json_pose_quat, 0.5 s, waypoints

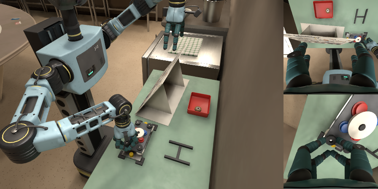R 398 -252 65, 6 -8 -100, 81 58 0, 21, tips 18 -18 131, 19 19 131, -19 5 127, -19 -7 127. L 491 87 402, 0 0 -100, 0 -100 0, 112, tips 19 66 131, 19 -66 131, -19 -66 131, -19 66 131. Base. Camera 640 -609 729, -30 68 -67, 93 37 -5
{"right": {"position": [0.398, -0.252, 0.065], "rotation": [0.044, 0.458, 0.888, -0.022], "gripper": 0.021, "thumb": [0.018, -0.018, 0.131], "index": [0.019, 0.019, 0.131], "middle": [-0.019, 0.005, 0.127], "ring": [-0.019, -0.007, 0.127]}, "left": {"position": [0.491, 0.087, 0.402], "rotation": [0.001, -1.000, 0.000, 0.001], "gripper": 0.112, "thumb": [0.019, 0.066, 0.131], "index": [0.019, -0.066, 0.131], "middle": [-0.019, -0.066, 0.131], "ring": [-0.019, 0.066, 0.131]}, "base": [0.000, 0.000, 0.000]}

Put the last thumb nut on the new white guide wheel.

{"right": {"position": [0.385, -0.254, 0.064], "rotation": [0.033, 0.770, 0.636, -0.039], "gripper": 0.006, "thumb": [0.018, -0.006, 0.126], "index": [0.019, -0.002, 0.122], "middle": [-0.019, -0.003, 0.123], "ring": [-0.019, 0.000, 0.124]}}
